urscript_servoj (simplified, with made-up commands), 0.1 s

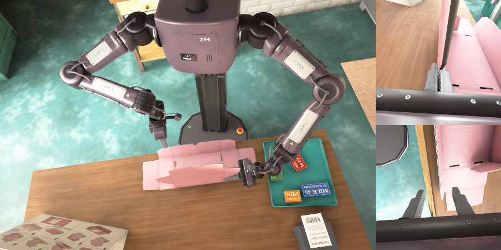R joints 76 52 -99 130 -72 -32 59, 361 -148 112, 23 6 -97, 94 24 24, 50. L joints 69 54 -125 84 15 36 -118, 486 138 55, 21 -89 -41, -97 -25 3, 2. Torso joints 851. Base. Camera 836 173 1207, -45 -18 -88, -15 98 -12
right: servoj([1.3231, 0.9046, -1.7261, 2.2640, -1.2609, -0.5583, 1.0319])
right: rq_move(140)
left: servoj([1.2091, 0.9342, -2.1757, 1.4686, 0.2614, 0.6318, -2.0644])
left: rq_move(249)
set_torso([0.851])
set_base([0.000, 0.000, 0.0000])

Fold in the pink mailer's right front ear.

right: servoj([1.2803, 1.0358, -1.7714, 2.3270, -1.1963, -0.5947, 0.9387])
left: servoj([1.2087, 0.9344, -2.1757, 1.4692, 0.2632, 0.6290, -2.0672])
left: rq_move(254)
set_base([0.000, 0.000, -0.0001])
